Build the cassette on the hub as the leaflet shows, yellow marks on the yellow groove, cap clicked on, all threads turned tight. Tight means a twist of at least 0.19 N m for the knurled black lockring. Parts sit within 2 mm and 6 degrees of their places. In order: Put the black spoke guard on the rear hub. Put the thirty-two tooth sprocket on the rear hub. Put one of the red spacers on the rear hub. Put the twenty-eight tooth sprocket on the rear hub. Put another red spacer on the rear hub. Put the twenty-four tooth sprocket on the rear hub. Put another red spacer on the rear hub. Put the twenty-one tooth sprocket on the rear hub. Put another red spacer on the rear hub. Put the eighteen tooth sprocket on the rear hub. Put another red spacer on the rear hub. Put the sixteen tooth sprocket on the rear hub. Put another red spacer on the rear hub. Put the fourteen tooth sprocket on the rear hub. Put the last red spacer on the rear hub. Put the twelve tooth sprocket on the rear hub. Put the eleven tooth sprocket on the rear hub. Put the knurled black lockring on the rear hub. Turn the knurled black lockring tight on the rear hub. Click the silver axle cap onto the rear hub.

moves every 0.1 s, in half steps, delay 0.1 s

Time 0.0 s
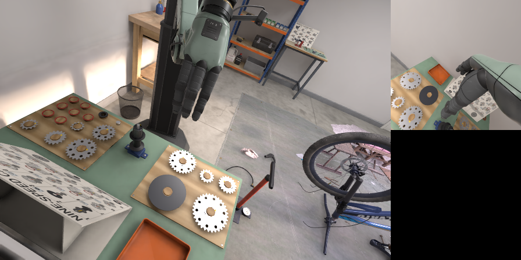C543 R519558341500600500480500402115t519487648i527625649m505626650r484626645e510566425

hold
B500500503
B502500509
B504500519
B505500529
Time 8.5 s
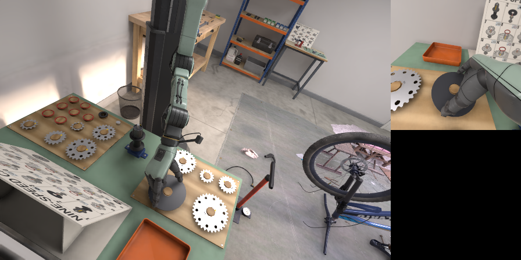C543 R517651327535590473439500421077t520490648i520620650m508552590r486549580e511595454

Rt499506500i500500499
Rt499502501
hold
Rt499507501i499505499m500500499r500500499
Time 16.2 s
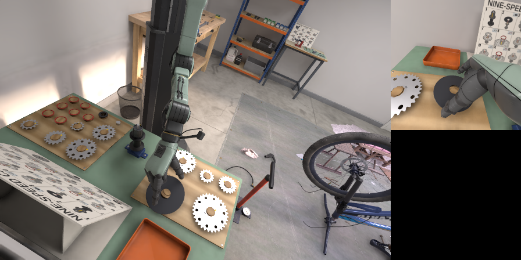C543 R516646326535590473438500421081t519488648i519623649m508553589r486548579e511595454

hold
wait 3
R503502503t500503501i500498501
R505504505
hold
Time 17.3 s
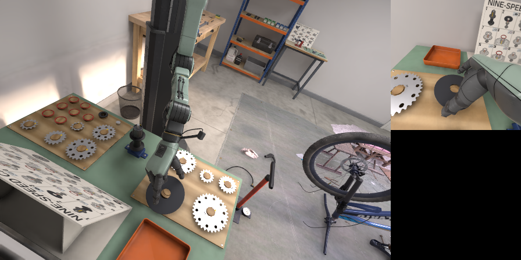C543 R517646327534590472436501423078t519490648i520622649m508553589r486548579e512595455

R499500498504526499500
R499500496506530500500
R499500496506532500500
R499500496506532500500
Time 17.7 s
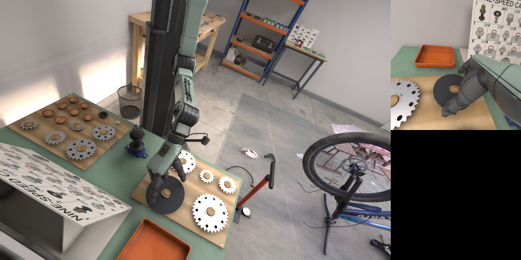C543 R516646326529591470423504436078t519490648i520622649m508553589r486548580e513594452

R499500498506532500500
R499498498506532500500
R499498498506532500500
R499498496506532500500
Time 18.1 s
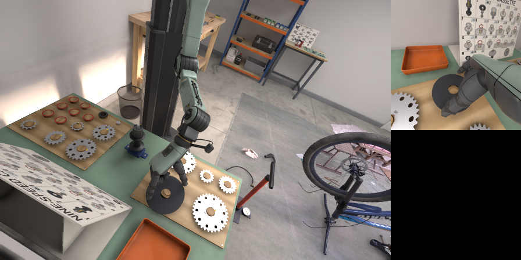C543 R516646326522592467409507458078t519490648i520622649m508553589r486548580e516592447

R499500496508532500500
R499500496508532500500
R497500495506532500500
R497500495506532500500
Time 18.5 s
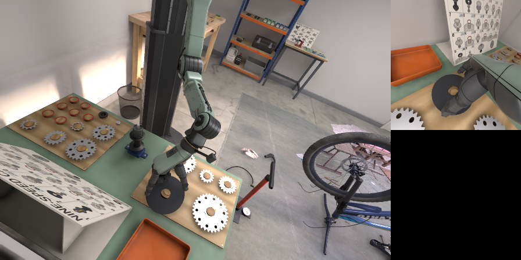C543 R515646325513594467401509485078t519490648i520622649m508553589r486548580e520587436

R499500496506532500500
R499500496506532500500
R499498496506528500500
R499498496506520500500
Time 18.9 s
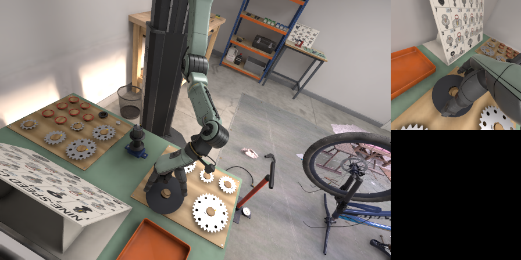C543 R514646324506595468401509507078t519490648i520622649m508553589r486548580e523582429

R500500500504510499500
hold
R500498500
R498498499500500500500
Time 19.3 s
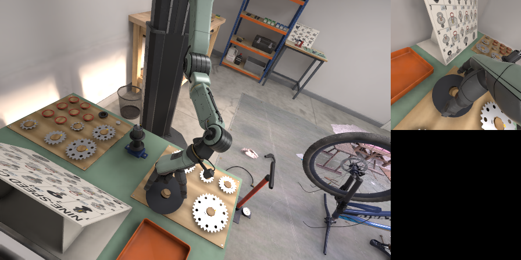C543 R514646324505595470401509514078t519490648i520622649m508553589r486548580e524578424

hold
hold
R502512501499502502500
R503524503
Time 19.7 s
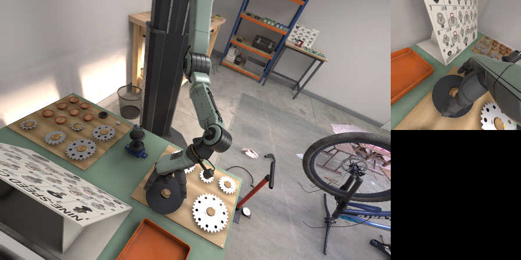C543 R514647324504595470401509515078t519490648i520622649m508553589r486548580e524578424

R503524503
R503518503
hold
hold
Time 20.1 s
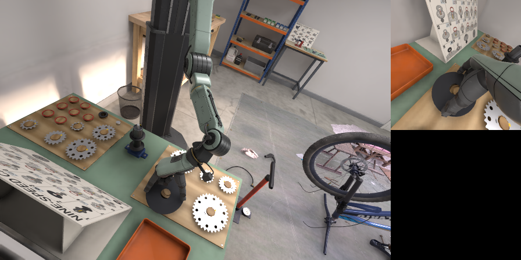C543 R514651324503595470402508515078t519490648i520622649m508553589r486548580e525578423

Rt500503501i500497501
Rt500506500i500494500
hold
Ri500495500
Ri499495500
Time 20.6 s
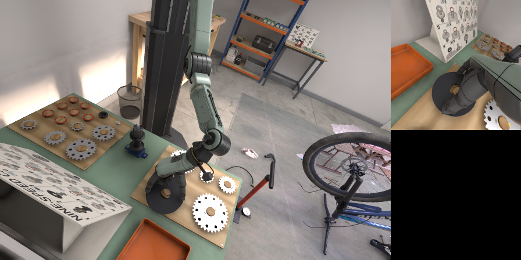C543 R514651324503595470402508515071t520495649i520617650m508553589r486548580e525578423

Rt499500500i499493500
Rt499504501i499496501
R500502500t500510502i500493502m500500498r500500498
Rt500513502i500491502m500500496r500500496
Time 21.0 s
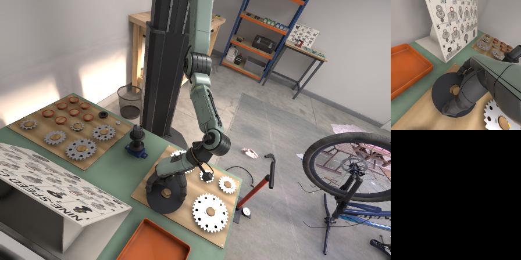C543 R514651324503595470402508515071t519494648i519615650m508553589r486548579e525578423

hold
Rm500500496r500500496
Rm500500496r500500497
Rm500500496r500500497
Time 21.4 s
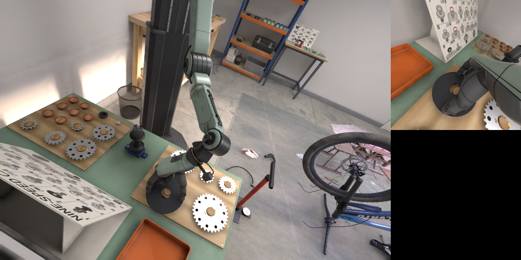C543 R514651324503595470402508515071t520495648i519616650m508553584r486548575e525578423

Rm500500496r500501497
hold
R500500500m500500497r500501497
R500492500m500500497r500501497
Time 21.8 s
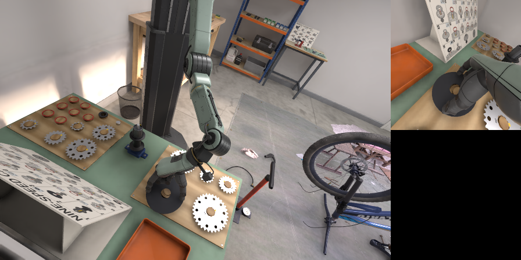C543 R514651324503595470402508515071t520495649i519616650m508553579r486549571e525578423

R498482499
R499472498m500501497r500501498
R501466498
R500466500
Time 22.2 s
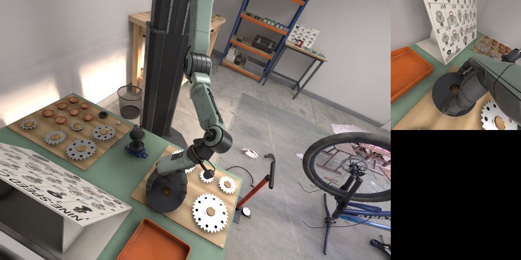C543 R514645324504595470402508515071t520495649i519616650m508554576r486551568e525579424

R500470500
R500482500
hold
R500500500
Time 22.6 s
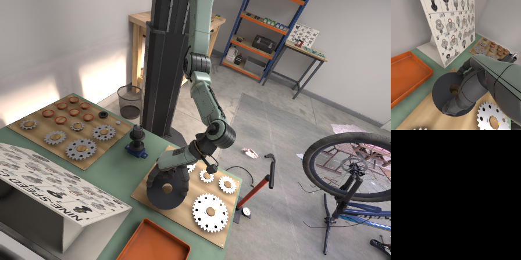C543 R514641324503595470402508515071t520495649i519616650m508554575r486551568e525579424

hold
R500496500
R494480507500494500500
R487462515498488499500
R478458525496482499500
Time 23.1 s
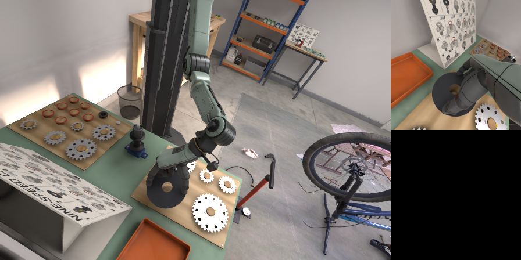C543 R514638325504595470401508512071t520495649i519616650m508554575r486551568e524580426

R472458532496476499500
R469458537497472497500
R468456539495470496500
R465452542492468498500
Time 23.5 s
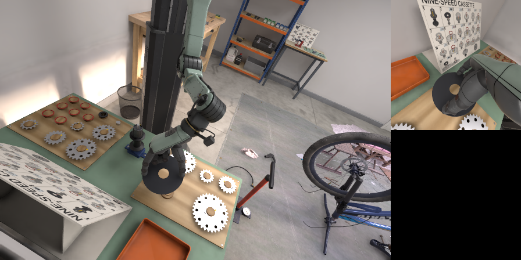C543 R507627333514594468401511490071t520495649i519616650m508554575r486551568e517590442

R463450544492468498500
R463450544495466496500
R463450544495466496500
R463456544495466496500
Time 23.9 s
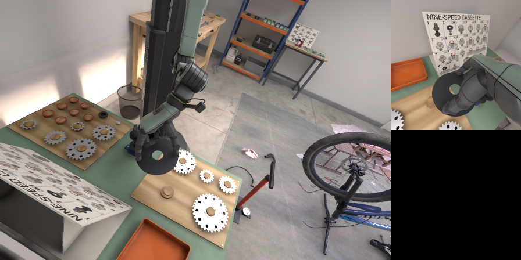C543 R500617342523592468406512467071t520495649i519616650m508554575r486551568e513594452

R460464547495468496500
R457476550495468496500
R454486554493466496500
R451494555493466496500
